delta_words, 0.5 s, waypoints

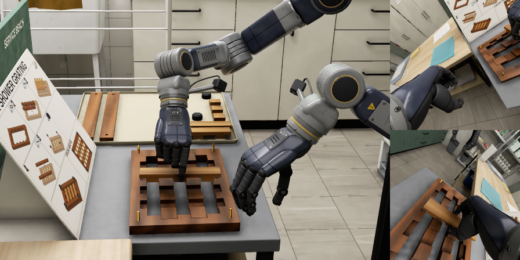R -21 605 1140, -1 100 -1, 5 -1 -100, 16, tips 16 26 124, 15 68 125, 6 45 63, -10 43 56, -22 41 51. L 124 521 880, 0 100 0, 98 0 22, 41, tips 15 -19 124, 21 -75 125, 4 -75 125, -12 -75 122, -27 -78 109. Base. Camera 1545, 1 41 91, 100 -2 0

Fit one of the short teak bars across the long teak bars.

R right 1 down 17 near 13 ccw 1 close 16t500508498i501492498m500499501r500499500l500500500 L right 0 tipaway 0 close 1t500499499i500500500m500500500r500500500l500500500 B500500500
